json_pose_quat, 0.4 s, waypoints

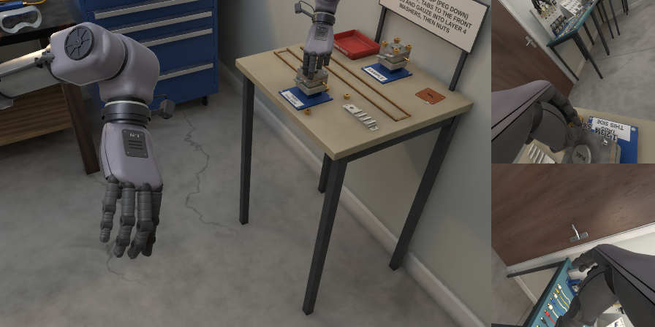R 338 -368 291, -13 -48 -87, 90 -42 10, 96, tips 15 -12 123, 26 105 124, 5 106 125, -16 106 122, -40 102 103. L 259 465 100, 0 0 -100, -28 96 0, 4, tips 16 -37 123, 21 -51 122, 5 -61 125, -12 -43 56, -28 -40 51. Base. Camera 700 -662 797, -37 65 -66, 86 52 3
{"right": {"position": [0.338, -0.368, 0.291], "rotation": [0.176, 0.820, 0.511, -0.188], "gripper": 0.096, "thumb": [0.015, -0.012, 0.123], "index": [0.026, 0.105, 0.124], "middle": [0.005, 0.106, 0.125], "ring": [-0.016, 0.106, 0.122], "little": [-0.040, 0.102, 0.103]}, "left": {"position": [0.259, 0.465, 0.100], "rotation": [0.001, 0.140, -0.990, 0.002], "gripper": 0.004, "thumb": [0.016, -0.037, 0.123], "index": [0.021, -0.051, 0.122], "middle": [0.005, -0.061, 0.125], "ring": [-0.012, -0.043, 0.056], "little": [-0.028, -0.040, 0.051]}, "base": [0.000, 0.000, 0.000]}

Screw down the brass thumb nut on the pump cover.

{"right": {"position": [0.339, -0.368, 0.292]}, "left": {"position": [0.262, 0.466, 0.101], "rotation": [0.003, 0.027, -1.000, 0.000], "gripper": 0.000, "thumb": [0.022, -0.083, 0.092], "index": [0.020, -0.038, 0.115], "middle": [0.005, -0.032, 0.106], "little": [-0.027, -0.040, 0.051]}}
